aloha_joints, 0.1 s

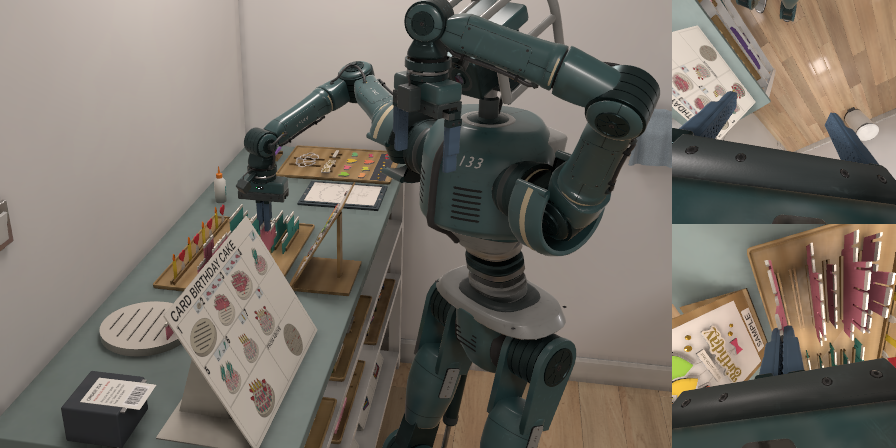R joints 65 111 -83 119 -90 72 -35, 251 -503 146, 0 0 -100, 69 -72 0, 2. L joints 160 35 -114 96 -34 106 -123, 314 161 540, 0 0 -100, 0 100 0, 110. Torso joints 480. Base. Camera 1125 1148 1001, -50 -76 -42, -84 55 -1
[2.787, 0.614, -1.982, 1.675, -0.589, 1.848, -2.148, 1.00, 1.142, 1.941, -1.443, 2.079, -1.573, 1.260, -0.612, 0.02, 0.480, 0.000, 0.000, 0.000]

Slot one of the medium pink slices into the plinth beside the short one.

[2.783, 0.615, -1.983, 1.678, -0.592, 1.844, -2.149, 1.00, 1.191, 1.888, -1.337, 2.058, -1.527, 1.409, -0.580, 0.00, 0.481, 0.000, 0.000, 0.000]
